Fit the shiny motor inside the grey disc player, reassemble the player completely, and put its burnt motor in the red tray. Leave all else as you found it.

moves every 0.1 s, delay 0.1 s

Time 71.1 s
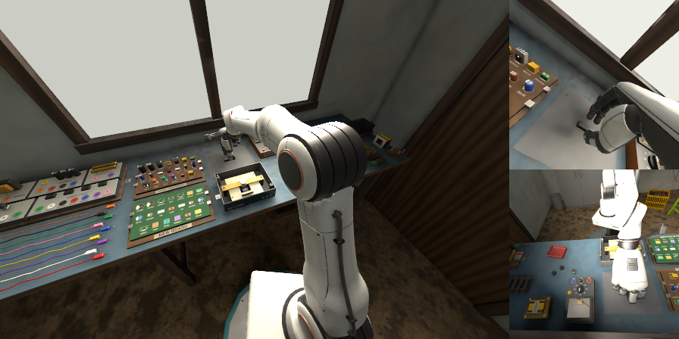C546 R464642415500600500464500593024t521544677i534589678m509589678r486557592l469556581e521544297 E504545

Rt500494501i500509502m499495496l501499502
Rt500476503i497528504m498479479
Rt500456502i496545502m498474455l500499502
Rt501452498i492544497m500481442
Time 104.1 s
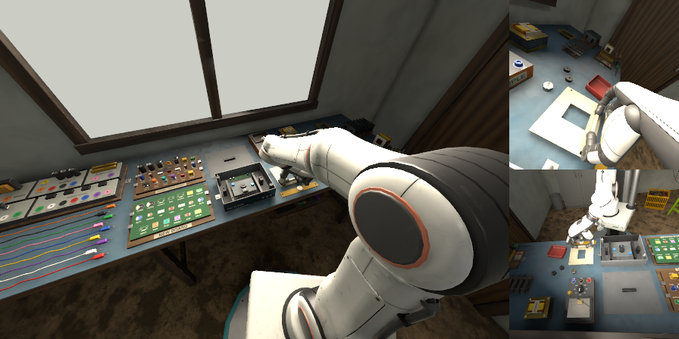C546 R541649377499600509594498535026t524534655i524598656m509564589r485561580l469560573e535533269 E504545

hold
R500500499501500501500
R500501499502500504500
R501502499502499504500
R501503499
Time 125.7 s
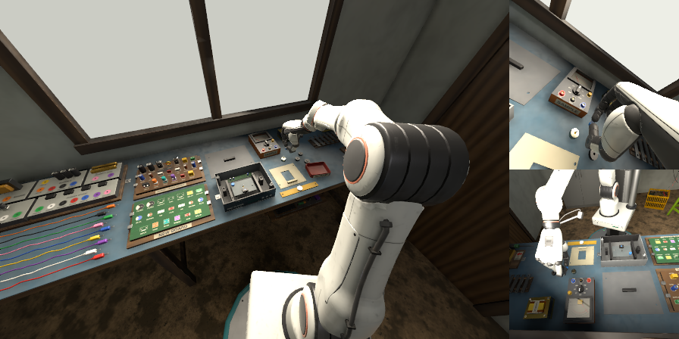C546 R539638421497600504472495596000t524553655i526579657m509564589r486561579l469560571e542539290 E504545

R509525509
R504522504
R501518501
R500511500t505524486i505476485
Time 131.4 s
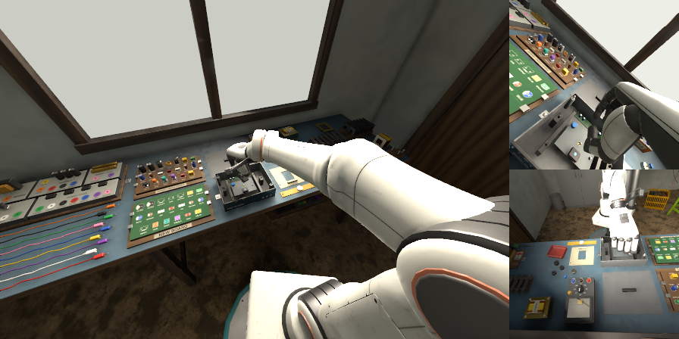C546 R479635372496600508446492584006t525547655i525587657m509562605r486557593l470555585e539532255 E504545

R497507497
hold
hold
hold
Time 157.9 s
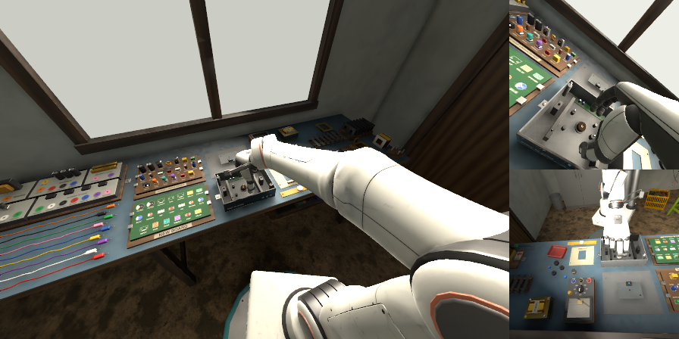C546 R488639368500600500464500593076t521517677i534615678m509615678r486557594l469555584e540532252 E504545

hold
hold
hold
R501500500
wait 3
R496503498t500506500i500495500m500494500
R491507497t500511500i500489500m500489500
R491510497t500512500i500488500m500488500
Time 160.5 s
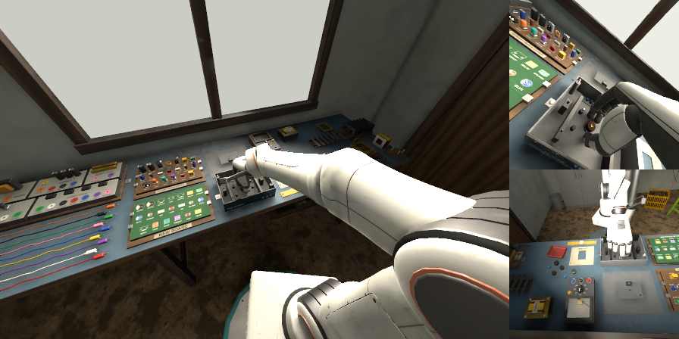C546 R484646367500600500464500593031t521538677i534590678m509590678r486557593l469556584e539532256 E504545

Rt500501500i500493500m500494500
Ri500493500m500494500
Ri500493499m500499499
Ri499492499
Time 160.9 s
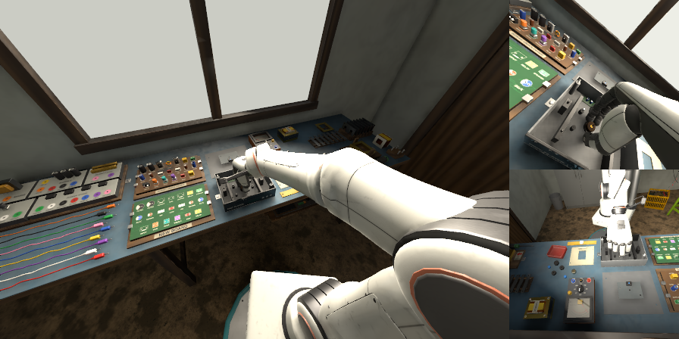C546 R484646367500600500464500593023t521539677i534582679m509585679r486557594l469556584e539532256 E504545

Rt500505499i499497499m500496499
R501501499t501510498i498495498m500494498r500501497l501500498
Rt501514497i498494497m499492498r500500496l501501496
Ri498493497m499492497r500500496
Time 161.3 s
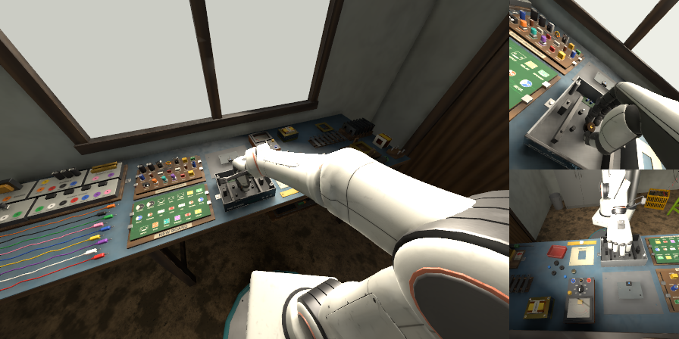C546 R484646367500600500464500593018t521543676i534580678m509584678r486557593l470556584e539532256 E504545

Rr500500496l501501496
Rr500500496l501501497
Rr500501496l501501497
Ri499493498r499501496l500501497
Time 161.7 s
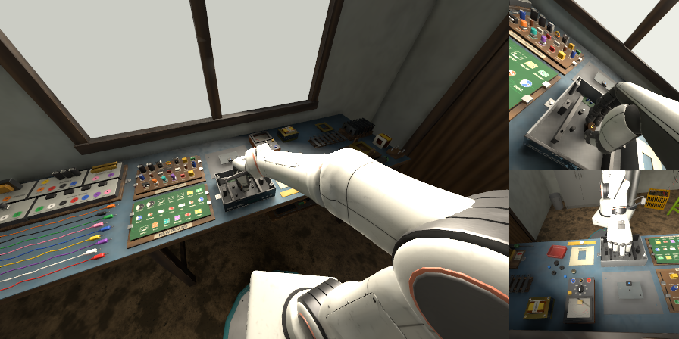C546 R484646367500600500463500593016t521545676i533579678m509583678r486557587l470557579e539532256 E504545

hold
R501500498r499501496l500501497
R501499498
R501498498r500501497l500501497
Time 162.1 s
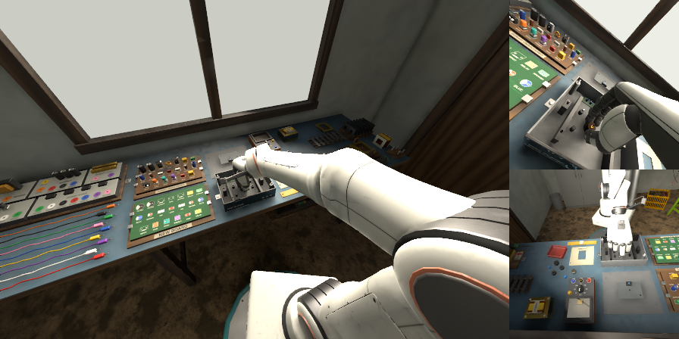C546 R484646367500600500463500593015t521545676i534579678m509583679r486558583l469559575e539532256 E504545

R501497498
R501494499m500491496r500502498
R501491499
R501487499
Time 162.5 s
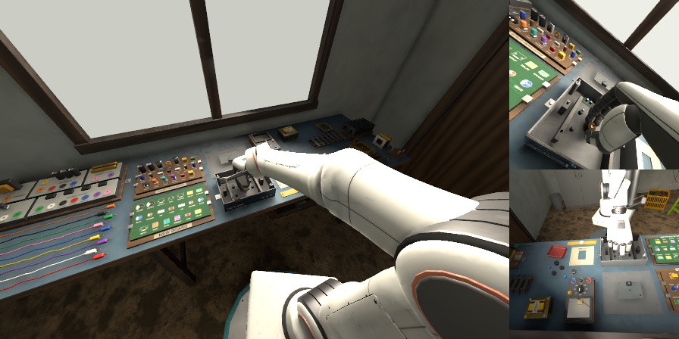C546 R484646367500600500464500593015t520545676i534579678m509584679r486559580l469560573e539532255 E504545

R501483500t501506498i499496498m500496498r499501499
R504480502
R509477504
R517477508r500501500
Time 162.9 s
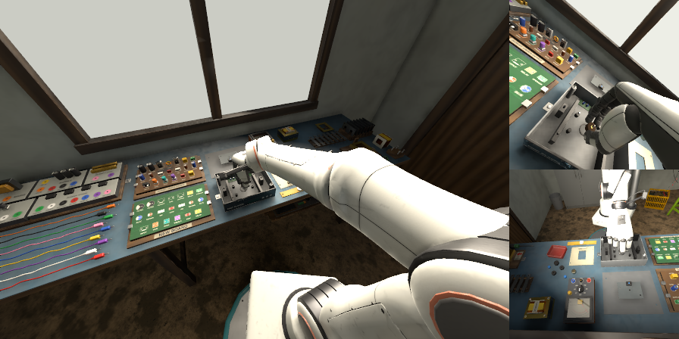C546 R485639367500600500464500593015t521543676i534578678m509581678r485561579l469560572e540532252 E504545

R525481512
R531486516
R537491519t502509498
R542495521t502510498i499495499m499495498
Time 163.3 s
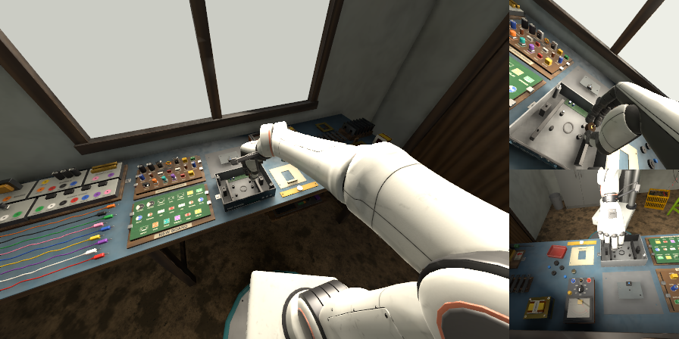C546 R495631372499600500463500593015t521543676i534579678m509581678r486561579l469560572e540533250 E504545

R545498523t502511498
R547499524
R548500524i498494498
R547500524501501499500t501510497
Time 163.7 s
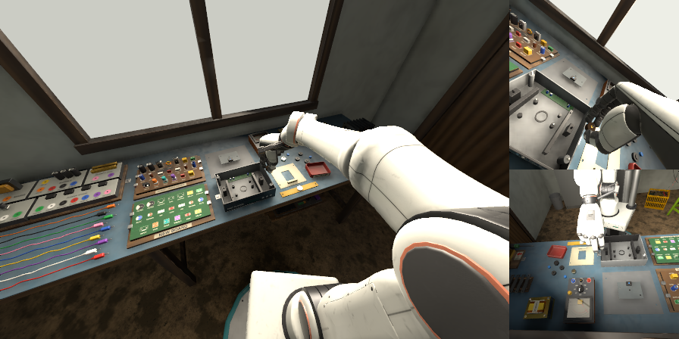C546 R514629382499600499463500593015t522544676i534579678m508581678r486561579l469560572e538532256 E504545

R547500524
R547500523
R548500524
R546499523
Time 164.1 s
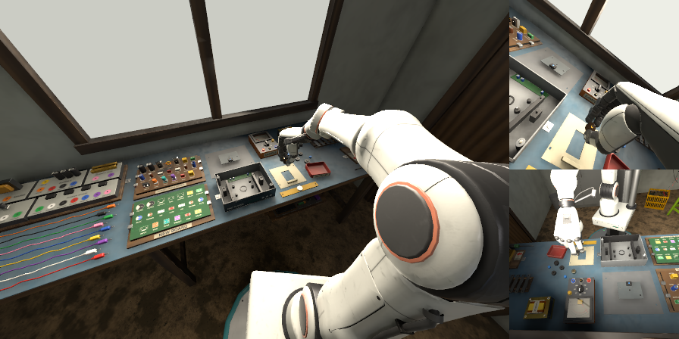C546 R534630393499600500464500593015t522544676i533579678m508581678r486561579l469560572e539533267 E504545

R547499523
R546500523
R547500524
R546502523
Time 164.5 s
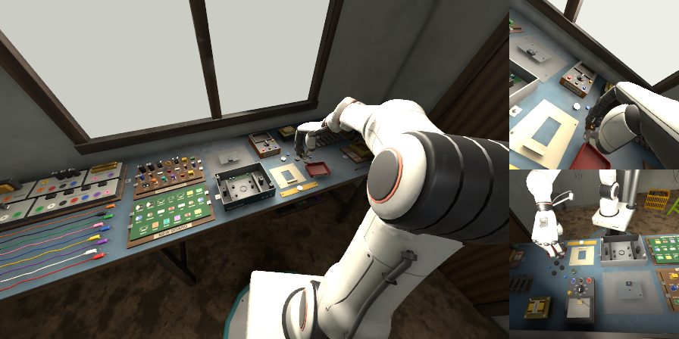C546 R554630404499600500464500593015t522544676i533579678m508581678r486561579l469560572e545536280 E504545

R546506523
R541512520t500510498
R533519516501500499500
R523523511
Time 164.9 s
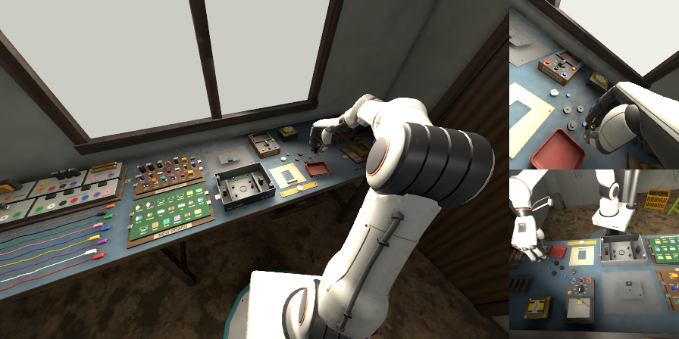C546 R574633414499600499464500593015t521544676i533579678m508581678r486561579l469560572e554542293 E504545

R514525507
R506522503
R502517500
R500510499
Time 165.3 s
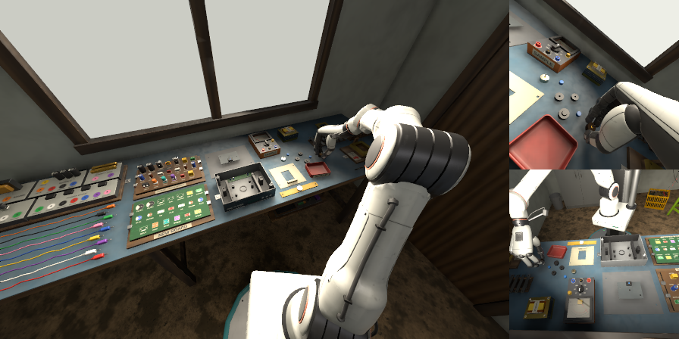C546 R581643418499600500464500593015t521544676i533579678m508581678r486561579l469560572e558547300 E504545

Rt500506498i499496498m500497498
R499500499
hold
Rt500507498
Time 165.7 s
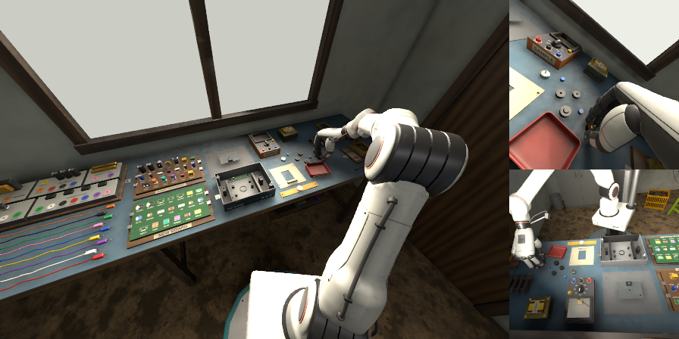C546 R581646418499600500464500593015t520543676i533579678m508582677r486561579l469560572e559547301 E504545

hold
hold
R499498499
hold
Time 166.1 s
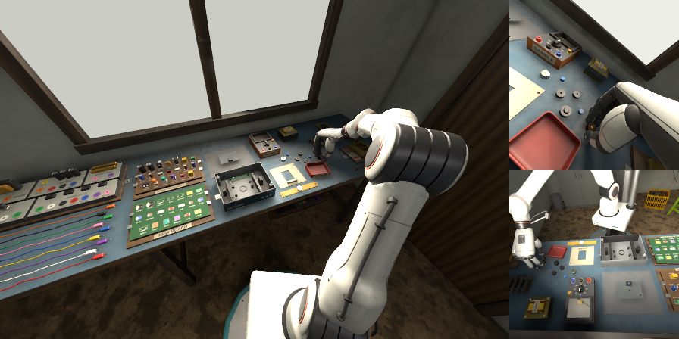C546 R581646418499600500464500593015t520543676i533579678m508582677r486561579l469560572e559547301 E504545

hold
hold
R500500499
R500502499
R500503499
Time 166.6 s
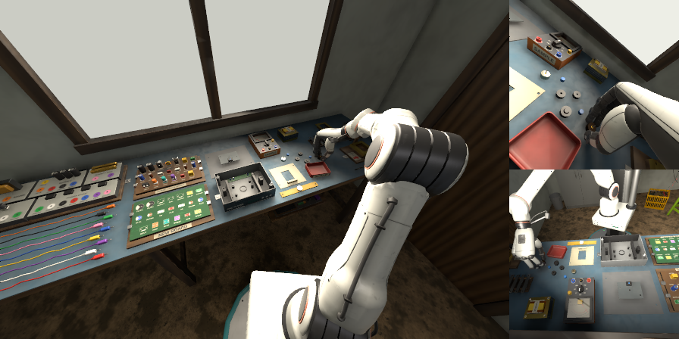C546 R581646418500600500464500593015t520543676i533579678m508582677r486561579l469560572e558547300 E504545

R500502499
R500501499
R500501499
R500502499
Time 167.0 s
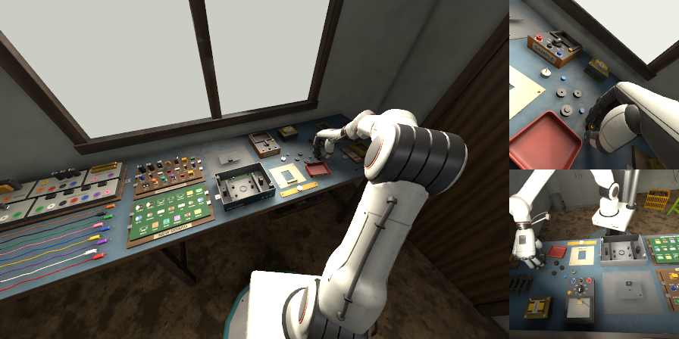C546 R581647418500600500464500593015t520544676i533579678m508582677r486561579l469560572e559547301 E504545

R500499499t501509498i499495499m500496499
hold
hold
hold
